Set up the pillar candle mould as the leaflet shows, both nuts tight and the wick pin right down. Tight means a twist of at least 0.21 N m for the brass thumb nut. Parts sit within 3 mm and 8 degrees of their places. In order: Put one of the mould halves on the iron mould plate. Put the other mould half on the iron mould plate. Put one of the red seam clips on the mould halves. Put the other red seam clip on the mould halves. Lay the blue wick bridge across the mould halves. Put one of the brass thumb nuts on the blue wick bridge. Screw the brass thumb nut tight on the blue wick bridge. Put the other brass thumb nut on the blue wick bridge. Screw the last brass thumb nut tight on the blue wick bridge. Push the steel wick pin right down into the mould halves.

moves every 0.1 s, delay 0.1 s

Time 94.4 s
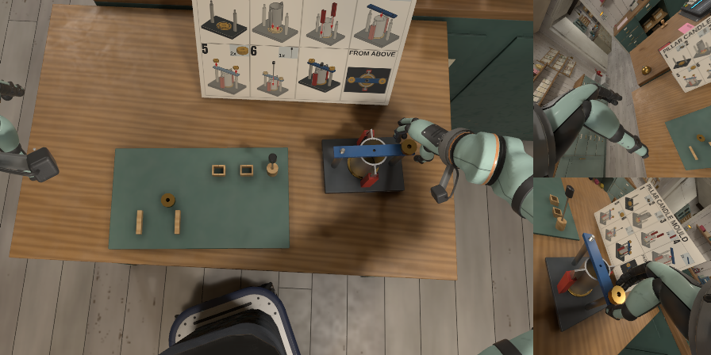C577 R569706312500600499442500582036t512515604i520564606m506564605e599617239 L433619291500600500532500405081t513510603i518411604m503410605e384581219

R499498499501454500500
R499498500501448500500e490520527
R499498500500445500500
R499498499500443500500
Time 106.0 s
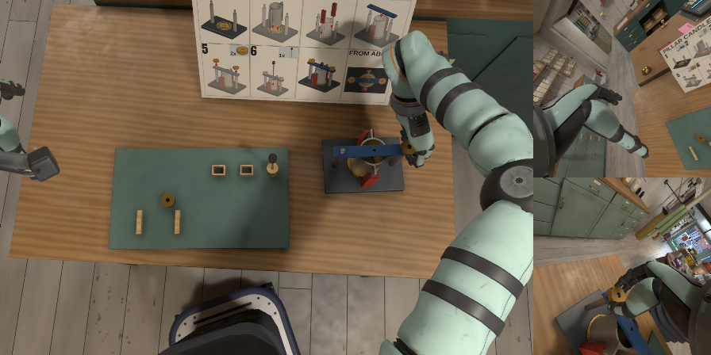C577 R568706312500600500524500403023t513521604i520557605m505557605e575628272 L433619291500600500532500405081t513510603i518411604m503410605e384580218

R499497498500555500500
R499498498501555500500
R499498498501555500500t501512498i499493499e523503480
R500497498500556500500t501511498m500495499
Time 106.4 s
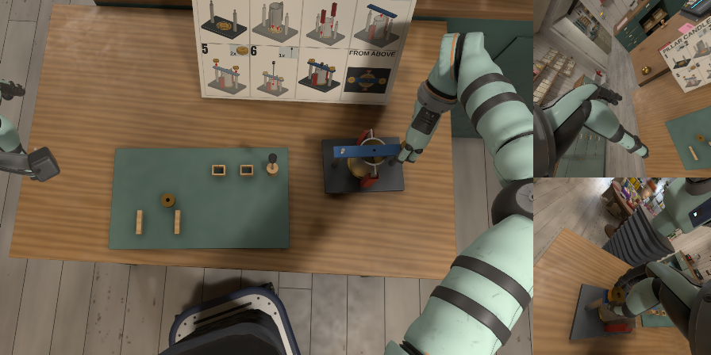C577 R568706312500600500434500425023t513521604i521556605m505557605e583633266 L433619291500600500532500405081t513510603i518411604m503410605e384581218

R500497498501556501500t501510498i499495499m500496499
R499498499501556501500t502508498m500497499
R499498499501556500500t502505499i499497499m499498500
R499498498501556500500t501504499m499499500
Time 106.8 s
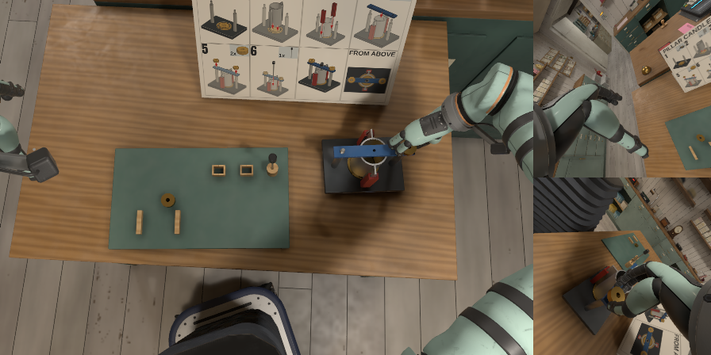C577 R568706312500600499400500491023t513521605i521557606m506557605e592630255 L433619291500600500532500405081t513510603i518411604m503410605e384581218

R499498498501556500500t500503499i499498499m500499500
R500498498501556500500t500503499
R500498498501547500500t500504499
R499498498501533500500t501508499i499495499m500497499
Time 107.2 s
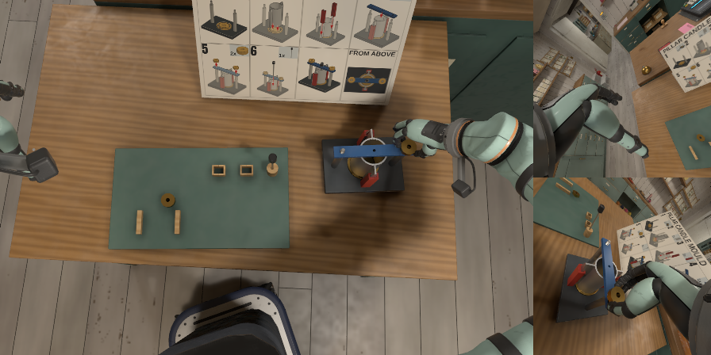C577 R569706312500600499432501574025t513521604i520558605m505558606e599618240 L433619291500600500532500405081t513510603i518411604m503410605e384581219

R499498498501524500500m500496499
R499497499501515501500t500503500i500498500m500499500
R498497499501507501500t500499500i500501500m500501500
R499498498501503500500t500499500i500502500m500502500
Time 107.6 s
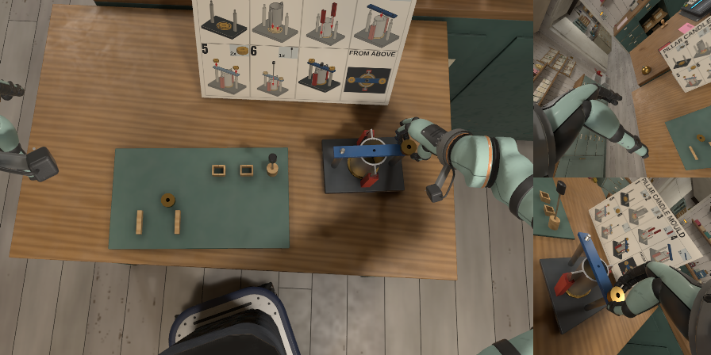C577 R568706312499600500452500588025t513520605i521558606m505558606e599616238 L433619291500600500532500405081t513510603i518411604m503410605e384581219

R499498499t500498500i500503500m500503500
Rt500497500i500503500m500503500
Rt500496500i500504500m500504500
Ri500504500m500504500
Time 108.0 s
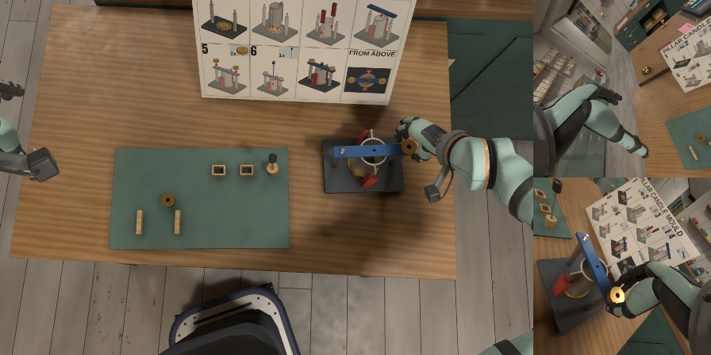C577 R569706312500600501453499588031t513518605i521561606m505561606e599616238 L433619291500600500532500405081t513510603i518411604m503410605e384581219

R499498498
R499498498500499500500i499501500
R500499498499492499500
R500499498499483499500
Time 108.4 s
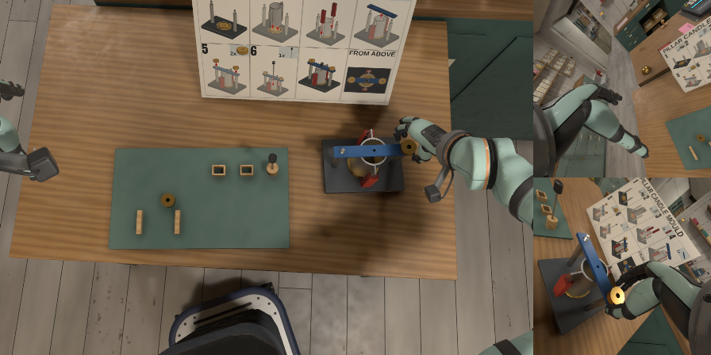C577 R569706312500600500451500587036t513515605i520564606m505564606e599616238 L433619291500600500532500405081t513510603i518411604m503410605e384581219

R499499499500476500500
R498499500501465500500
R499498499501455501500e494515520
R499498499500449501500
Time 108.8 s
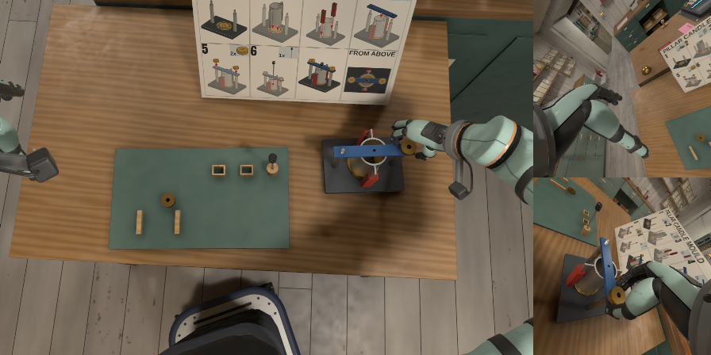C577 R568707312500600500418501557036t513515605i520564606m505564606e598620241 L433619291500600500532500405081t513510603i518411604m503410605e384581219

R499498500500446500500
R500499499500445499500
R499498498500445499500
R499499498500445499500
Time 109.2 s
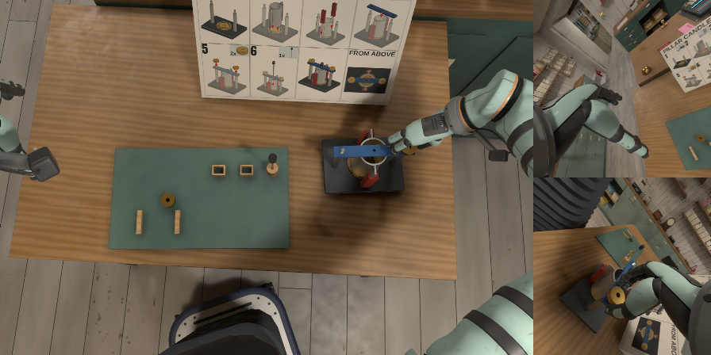C577 R568706312499600500402499479036t513515605i520564606m505564606e593629253 L433619291500600500532500405081t513510603i518411604m503410605e384581219

R500499499500445498500
R500498499500445498500
R500498499500445498500
R500498498501445498500
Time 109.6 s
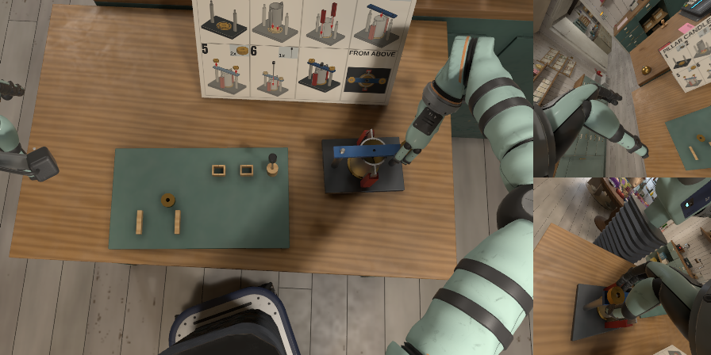C577 R568706312498600500450499414036t513515605i520564606m505564606e582634267 L433619291500600500532500405081t513510603i518411604m503410605e384581218

R500498498501445498500
R500498499500444498500
R501498499500444498500
R501498499501445498500
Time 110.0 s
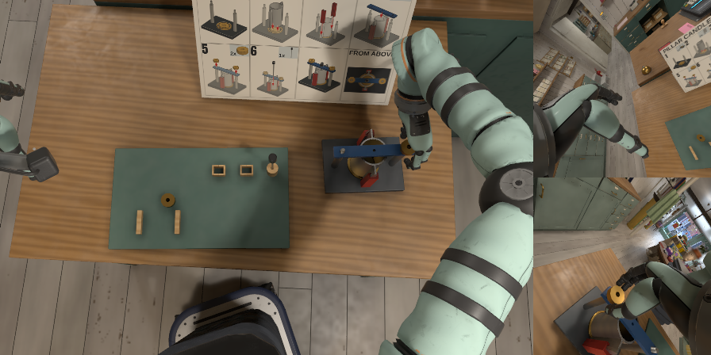C577 R568706312498600500531500405036t513515605i520564606m505564606e575629272 L433619291500600500532500405081t513510603i518411604m503410605e384581218

R501498499501445499500
R500497499501445499500
R499497499501445499500
R499498499501446500500e514486485
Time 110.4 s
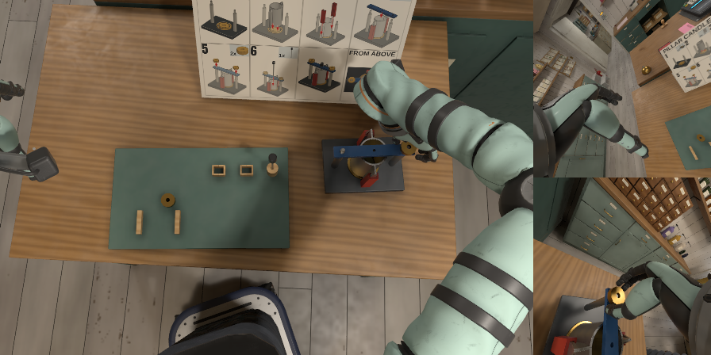C577 R568706312500600500592500460036t513515605i520564606m505564606e577622269 L433619291500600500532500405081t513510603i518411604m503410605e384581218

R500499499500446500500
R500498499500446500500
R499498499501446500500
R500498498501446501500
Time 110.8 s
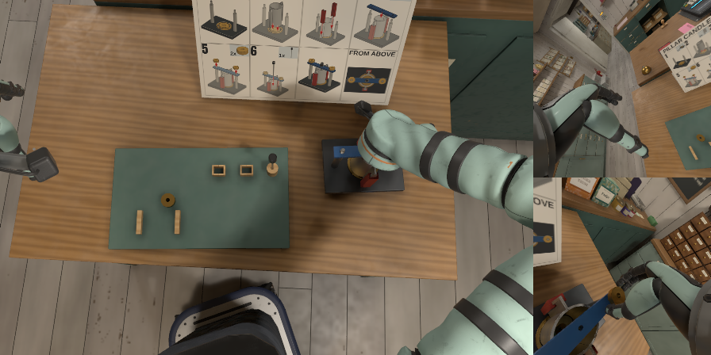C577 R568706312500600500591500542036t513515605i520564606m505564606e585617260 L433619291500600500532500405081t513510603i518411604m503410605e384581219

R500498498500447501500t500502500i500497500m500497500
R500498498501454500500t500506500i500494500m500494500
R501498499501463501500i500494500
R501498500500479501500t500501500i500498500m500499500
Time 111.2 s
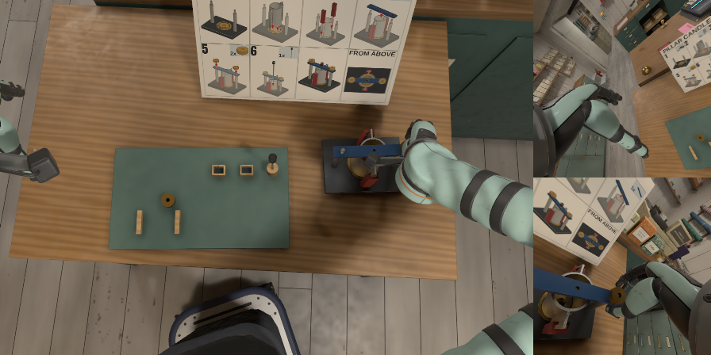C577 R568706312501600500537500593029t513519605i520560606m505561606e595616246 L433619291500600500532500405081t513510603i518411604m503410605e384581219

Rt500504499i500498499m500497499
Rt500509498i500496499m500495498
R500498499501503501500t500507498i500497499m500496498
R500498499501512500500t500507498i500497499
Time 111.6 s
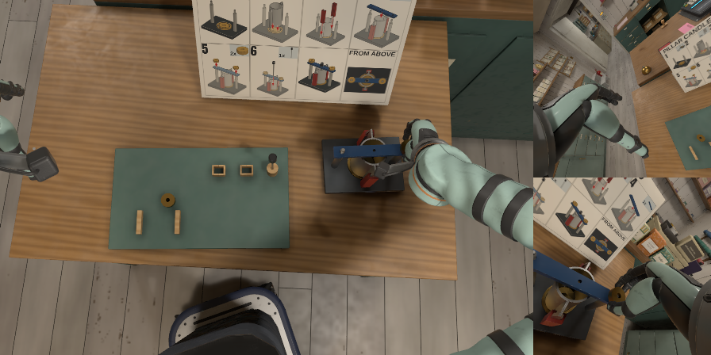C577 R568706312500600500527500596024t513521604i520557605m505558605e596615243 L433619291500600500532500405081t513510603i518411604m503410605e384581219

R500498499500524500500t500508498
R500498499500537500500t501509498i499496499m500496499e486502525
R500498499500548500500
R500498499500554499500t501511498i499495499m499495499
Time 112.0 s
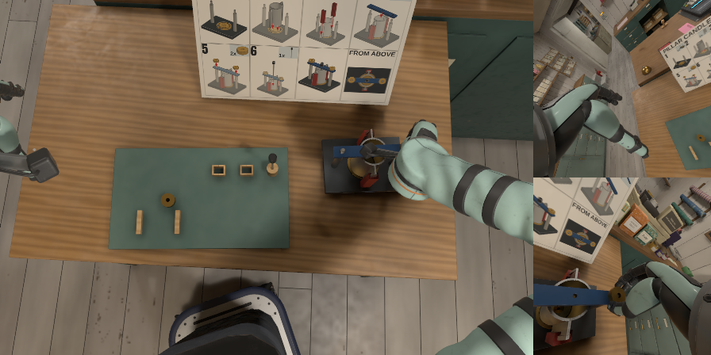C577 R568706312499600500565500576024t513521604i520557605m506558605e594616249 L433619291500600500532500405081t513510603i518411604m503410605e384581219

R500498499499555499500t501512497
R500498499499555500500t501513497m499495498e473507532
R500498498500555500500t502514497i499495499m500494498
R500498498500555499500
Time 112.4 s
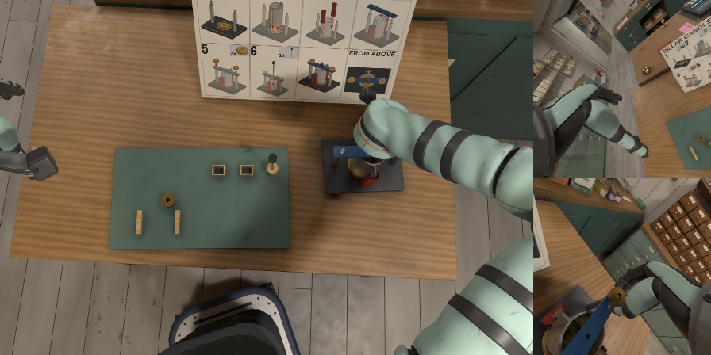C577 R568706312499600500600501502023t513521604i520557605m505558605e583618263 L433619291500600500532500405081t513510603i518411604m503410605e384580219

R500498498499554499500i499494499
R499498498499554500500
R499498498500554500500t501512497i500495499m500495499
R499498498500554500500t500510497i500496499m500496499
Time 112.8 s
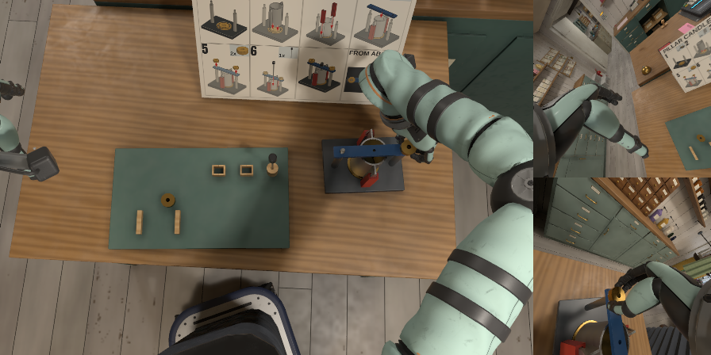C577 R568706312500600500568500427023t514522604i520557605m505558605e576624271 L433619291500600500532500405081t513510603i518411604m503410605e384580218

R499498498500554500500t500508498
R499498498500553500500i499497499m500496499
R499498498500553500500
R499498498501554500500i499496499
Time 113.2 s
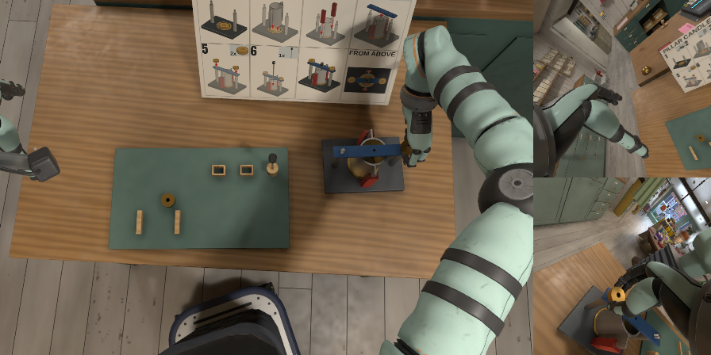C577 R568706312500600500481500402024t513521604i520557605m506558605e576632271 L433619291500600500532500405081t513510603i518411604m503410605e384580218

R499498498501554500500t501509498
R499498498500554500500t501510498i499495499m499495499
R499498498500553500500
R499498498500547500500e523490475
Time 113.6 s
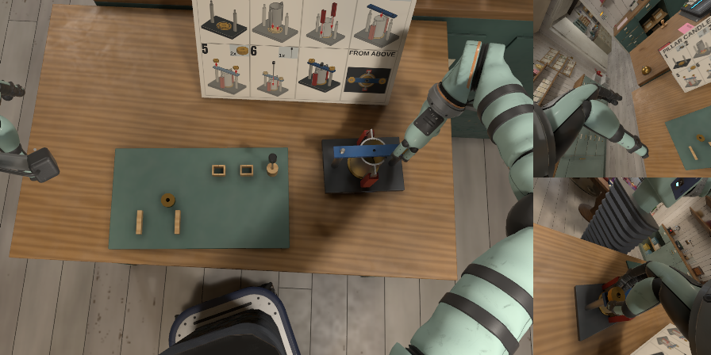C577 R568707312500600500420500439024t514521604i520557605m505558605e584634264 L433619291500600500532500405081t513510603i518411604m503410605e384580218

R499497499501538501500m500496499
R499497499501524501500t501509498i499497499
R499498499500510500500t500508498m500497498
R499498499500503500500m500497499
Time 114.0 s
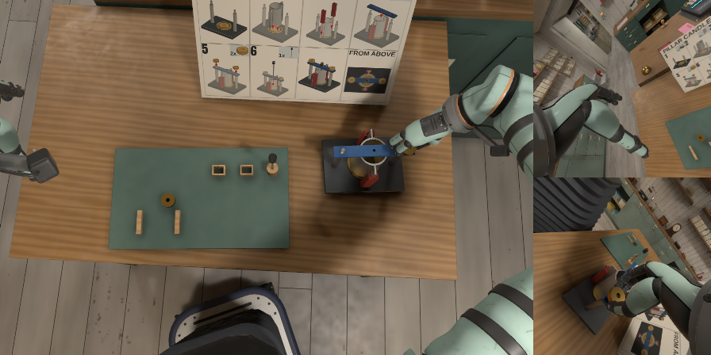C577 R568706312500600499401500484024t513521604i520557605m505558605e592630255 L433619291500600500532500405081t513510603i518411604m503410605e384581218

Rt501507499
Rt501510498i499496499m500496499
Rt501511497i499495499m500495498
Rt501512497m500494498
Rt502522493i499490497m499489496
Rt504532486i498484495m499484493
R499498499501506500500t504533485i498483494m499484493
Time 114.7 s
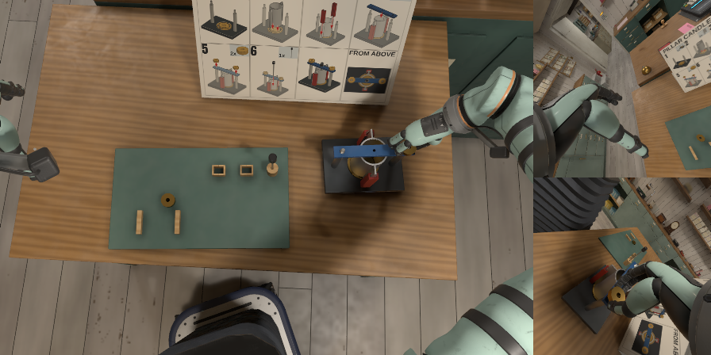C577 R569706312500600500401500485022t513522604i520557605m505557605e592629254 L433619291500600500532500405081t513510603i518411604m503410605e384581219

R499497499501514500500t504533485i497483494m500484493
R499497498500522500500
R499498499500530500500t503528489i497485496m500486495
R499497499500534500500t503524491i498488497m499489496
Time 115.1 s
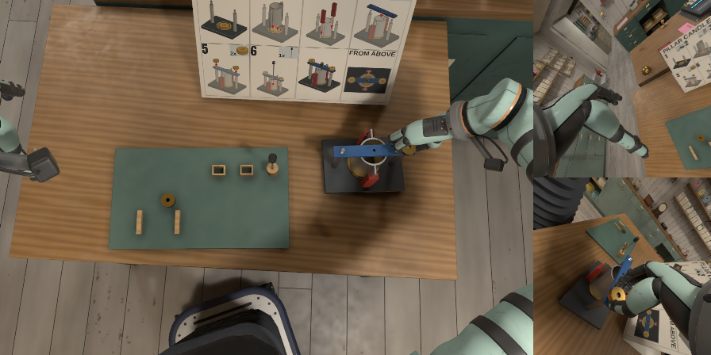C577 R569707312500600500401500511021t513523604i520556605m506557605e595627251 L433619291500600500532500405081t513510603i518411604m503410605e384581218

R499497499500534500500
R499498500500528500500
R499498500501521500500t506526490i498487496m500487495
R499497500501513500500t507529488i498486495m500486494
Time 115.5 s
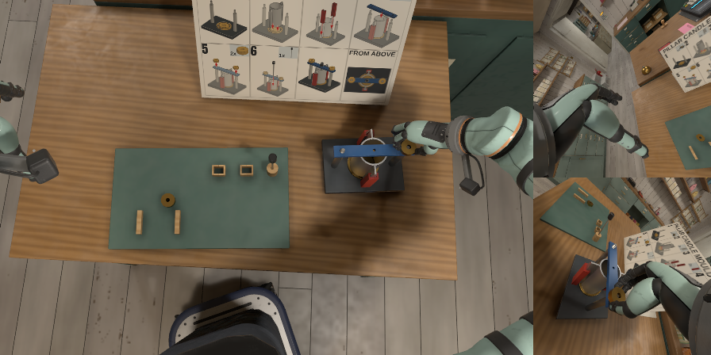C577 R568706312500600500416500554021t510522604i520556605m505557605e598621243 L433619291500600500532500405081t513510603i518411604m503410605e384581219

Rt509532485i498485494m500484493
Rt510533485i497484494m499483493
hold
hold
R500498500500505500500t510534484
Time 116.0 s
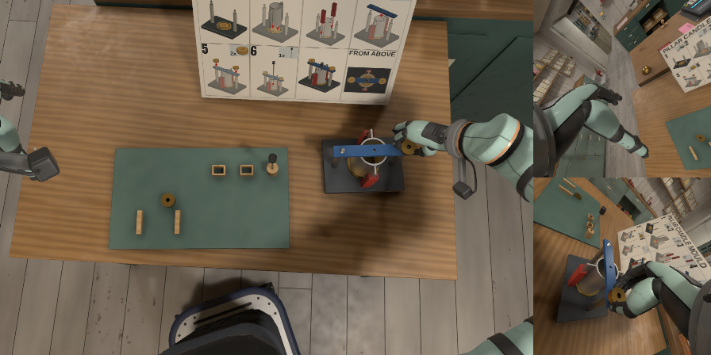C577 R568706312500600500420500560021t509522604i521555605m505557605e598620242 L433619291500600500532500405081t513510603i518411604m503410605e384581219

R500498500500511500500
R500498500500518499500
R501498500500523499500t512534484
R501498500500522500500
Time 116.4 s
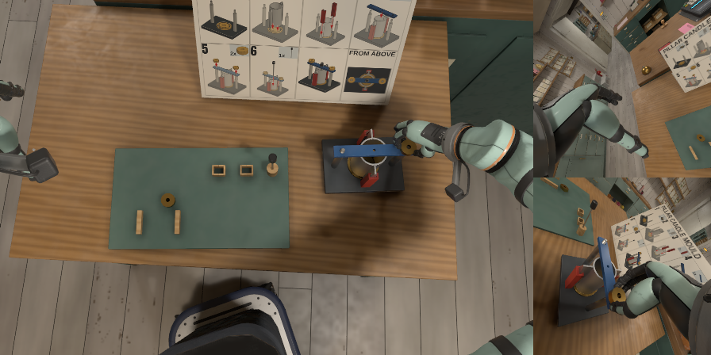C577 R568706312500600500430500572021t509523604i521555605m505557605e598618240 L433619291500600500532500405081t513510603i518411604m503410605e384581219

R500498500500517500500
R500498500501510500500
Rt515534483
R501497500500502499500
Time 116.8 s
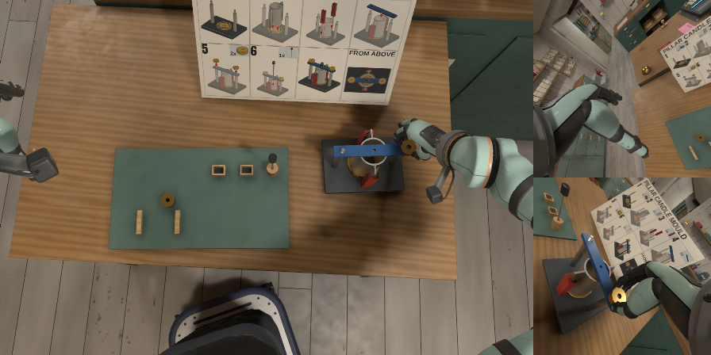C577 R568706312499600500450500587020t507523604i521554605m505557605e599617239 L433619291500600500532500405081t513510603i518411604m503410605e384581219

Rt517534484
R501498501
hold
R499498499500500500500t517533484
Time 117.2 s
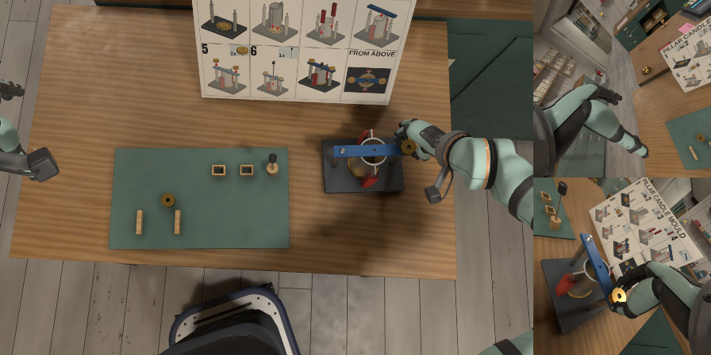C577 R568706312500600500451500587020t508523604i521554605m505557605e599616239 L433619291500600500532500405081t513510603i518411604m503410605e384581219

hold
hold
hold
R498498498500500500500
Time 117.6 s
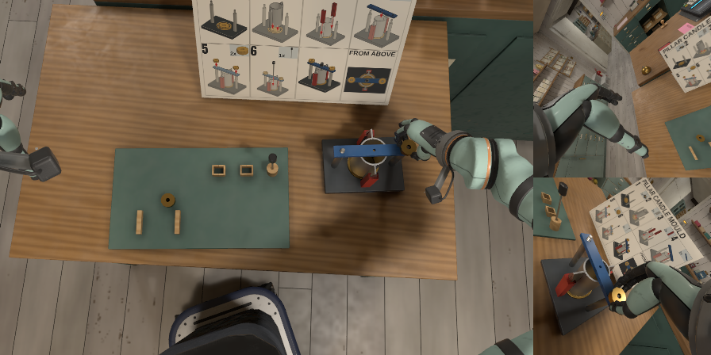C577 R568706312499600500450499587021t510522604i521554605m505557605e599616239 L434619291500600500532500405081t513510603i518411604m503410605e384581219

Rt516534484m499484493
hold
hold
Rt502526487m501484492
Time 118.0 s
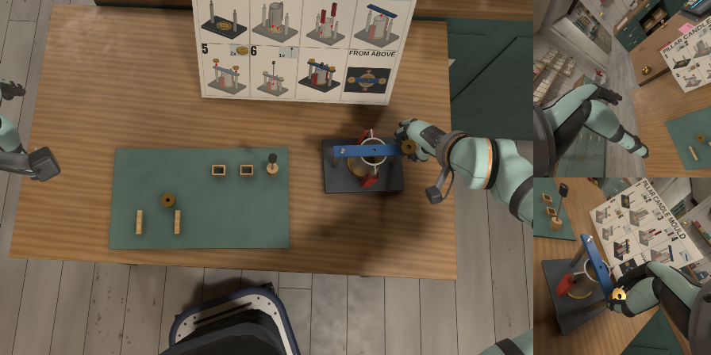C577 R567706312499600500450499587015t522527603i520553605m504556605e599616239 L433619291500600500532500405081t513510603i518411604m503410605e384581218

Rt490508497i498488496m501485494
Rt490503501
Ri499489496
Rt494505498i500488495m499487494
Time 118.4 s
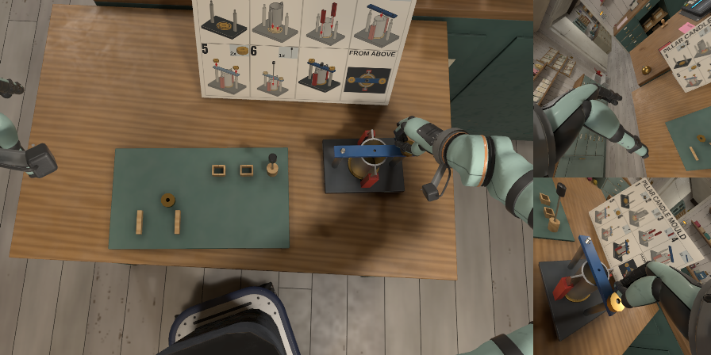C577 R567706313499600500450499587000t525549594i518547603m505549604e599616239 L433619292500600500532500405081t513510603i518411604m503410605e384580218

R503498496500497499500t494498501i500493498m499492496
R505499497499492498500t493481506i501505501m500503499
R505499497499490499500t492469508i500515503m500513501
R504498497500490499500t490469507i501516502m500514501
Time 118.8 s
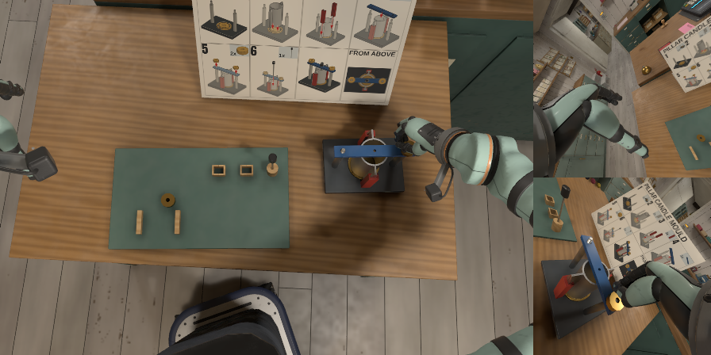C577 R567706313499600500444500583000t524545596i519551605m505552604e599617239 L433619291500600500532500405081t513510603i518411604m503410605e384580218

R503501497500492499500t490466507i501513501m500511501
R501504498500494500500t489472504i500505500m500505500
R502504499499496500500t490472504m500501500
R502505498499497499500t490472503i500499499
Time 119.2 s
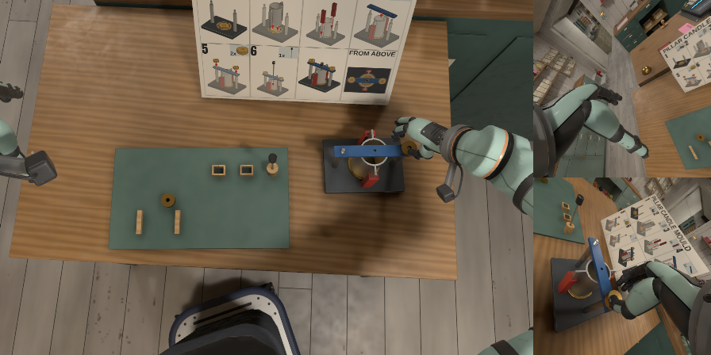C577 R568705312499600501437499577026t517526600i520565606m505564605e599617239 L433619291500600500532500405081t513510603i518411604m503410605e384581219

R503505498500497499500t490473503
R504506497500498500500t490475502
Rt497492501
Rt504511501
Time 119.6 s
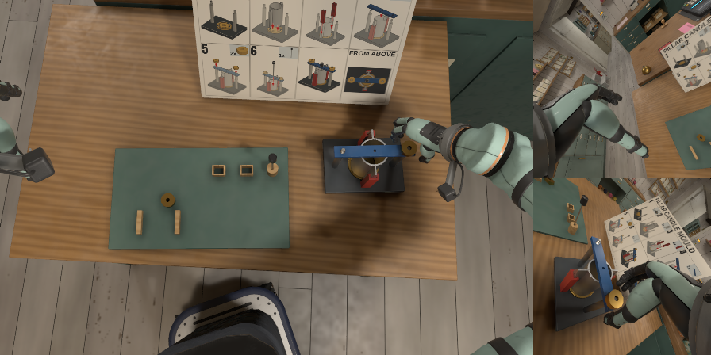C577 R568706312500600500434500575051t507500604i520564605m505564605e599618240 L433619291500600500532500405081t513510603i518411604m503410605e384581219

Rt506515501
Rt505512500
hold
Rt501501499i500501500m500501500
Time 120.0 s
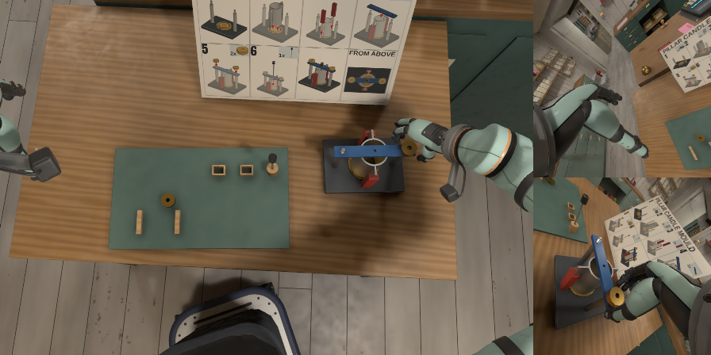C577 R568706312500600500434500575040t511512605i520564605m505564605e599618240 L433619291500600500532500405081t513510603i518411604m503410605e384581218

R500496499
R500491499
R498485499500499500500
R494480498500496500500
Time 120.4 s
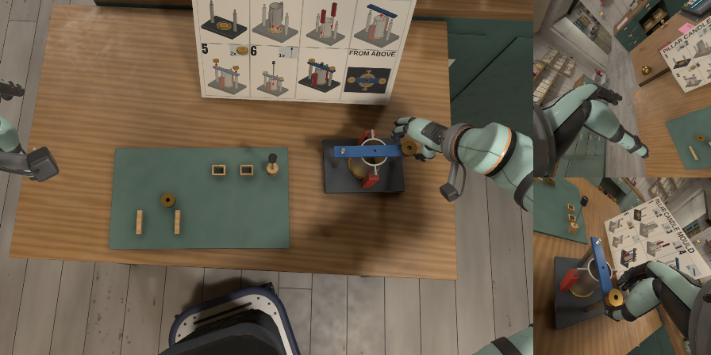C577 R568704312500600500434500575039t512513604i520565605m505565605e599616239 L433619291500600500532500405081t513510603i518411604m503410605e384581219

R486484496500488500500
R478491495500479500500
R469496494500470500500
R462498493500463501500
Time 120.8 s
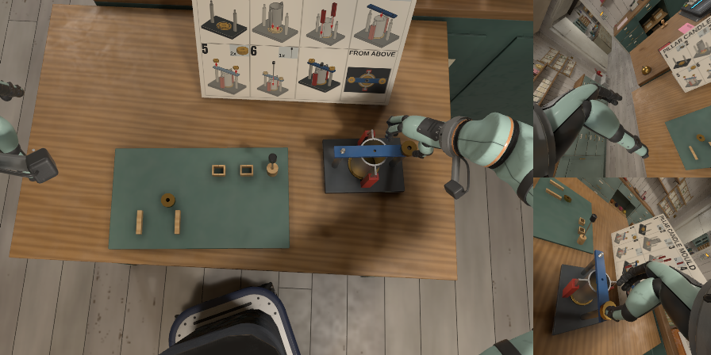C577 R563699311500600500422500562040t512513604i520565605m505565605e598616239 L433619291500600500532500405081t513510603i518411604m503410605e384581219

R459498492500459501500
R456498492500457500500
R455498492500456500500
R455498491500456500500
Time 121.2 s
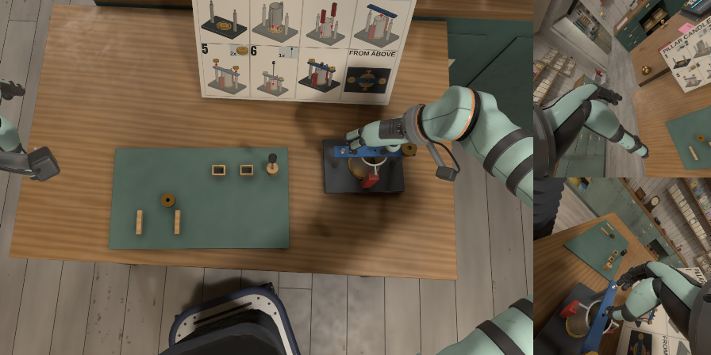C577 R545699309500600500400499506040t512513604i520565605m505565605e595624250 L433619291500600500532500405081t513510603i518411604m503410605e384581219

R455498491500457500500e470514538
R455498491500457499500
R456498491500457499500
R456499491500457500500
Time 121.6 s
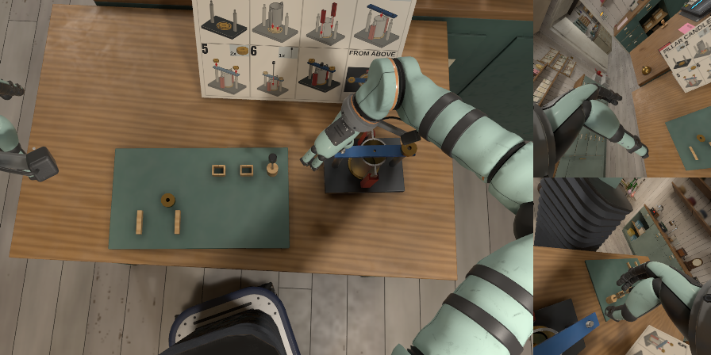C577 R526699305500600500419500442040t512513604i520565605m505565605e582630266 L433618291500600500532500405081t513510603i518411604m503410605e384580219

R456498491500457500500
R456498491500457500500
R456498491500457500500
R456498490501457500500
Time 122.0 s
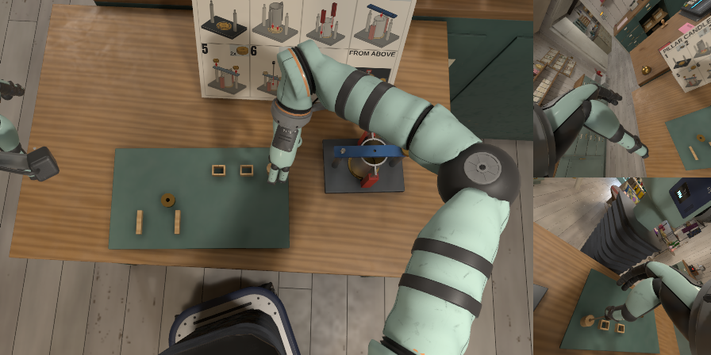C577 R506699302499600500472499404040t512513604i520565605m505565605e561632280 L433619291500600500532500405081t513510603i518411604m503410605e384580219

R455498490501457500500
R456497491501457500500
R457498491501457500500
R456500491500457500500
